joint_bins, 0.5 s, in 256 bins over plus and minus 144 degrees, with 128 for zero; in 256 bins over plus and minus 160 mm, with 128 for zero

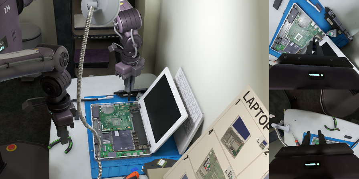R joints 115 43 -120 128 -69 7 -48, 366 -161 150, 0 0 -100, -64 77 0, 26. L joints 103 36 -115 95 -72 9 -64, 502 181 123, 0 0 -100, 53 85 0, 11. Torso joints 559. Base. Camera 718 -893 916, -14 79 -59, 98 21 4

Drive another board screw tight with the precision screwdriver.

128 128 128 128 128 128 128 61 128 128 128 128 128 128 185 0 127 128 128 128
